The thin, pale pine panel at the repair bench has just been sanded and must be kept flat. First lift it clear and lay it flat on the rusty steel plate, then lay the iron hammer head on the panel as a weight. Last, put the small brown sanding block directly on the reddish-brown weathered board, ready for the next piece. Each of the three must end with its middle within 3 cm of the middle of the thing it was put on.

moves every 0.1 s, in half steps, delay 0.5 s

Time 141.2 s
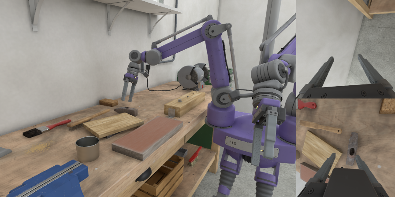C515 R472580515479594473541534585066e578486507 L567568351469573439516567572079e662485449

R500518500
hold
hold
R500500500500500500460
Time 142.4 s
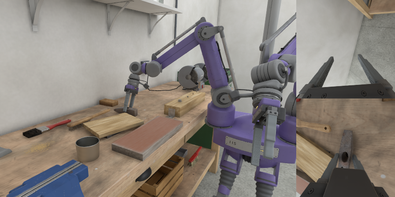C515 R472595516479594473542533584043e570489509 L567568351469573439516567572079e662485449

R496462491497500503490
R497440488497500503490
R500438492498500500490
R503446495498500500490
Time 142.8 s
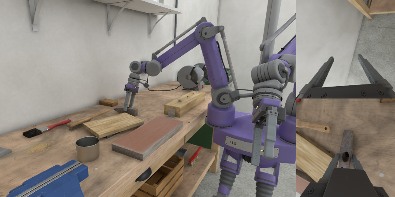C515 R472594517480594474543533584040e571488509 L567568351469573439516567572079e662485449

R502468500499500502490
R500484500
hold
hold
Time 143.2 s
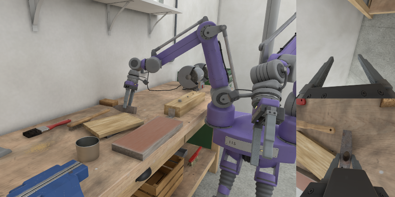C515 R471588516480594474543533584036e575487508 L566568351470573439516567572079e662485449

hold
hold
R500488492500500500500
R499480478503500497500
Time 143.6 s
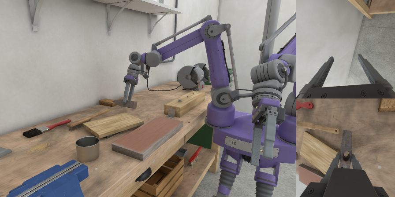C515 R472582515479594474543533584036e578486507 L567568351470573439516567572079e662485449

R495470456509500496500
R491464436515500492500
R486466415520500489500
R482470401524500488500
R481476396522500489500
